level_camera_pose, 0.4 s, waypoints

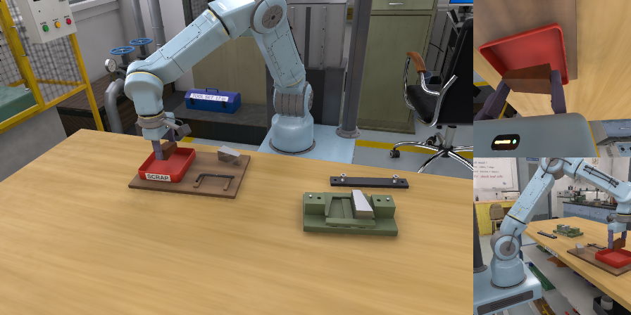R -230 466 773, 0 100 -1, -26 -1 -97, 69. Camera 549, -4 53 84, 100 7 0
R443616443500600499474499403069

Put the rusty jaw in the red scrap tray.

R441617444500600499474499403060
